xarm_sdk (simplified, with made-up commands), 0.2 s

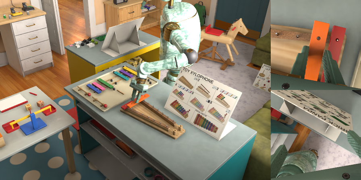R 327 -363 382, 41 -2 -91, -2 -100 1, 110. L 311 673 99, 23 26 -94, 76 -65 1, 27. Base. Camera 196 2119 1127, 6 -83 -55, -100 -8 0
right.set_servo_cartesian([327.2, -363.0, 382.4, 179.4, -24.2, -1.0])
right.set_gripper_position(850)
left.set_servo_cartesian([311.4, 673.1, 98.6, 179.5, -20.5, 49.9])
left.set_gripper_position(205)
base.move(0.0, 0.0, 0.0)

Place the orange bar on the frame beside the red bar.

right.set_servo_cartesian([327.0, -363.3, 383.6, 179.4, -24.4, -1.1])
left.set_servo_cartesian([313.0, 672.3, 93.5, 180.3, -23.4, 49.6])
left.set_gripper_position(0)
base.move(0.0, -0.2, 0.0)
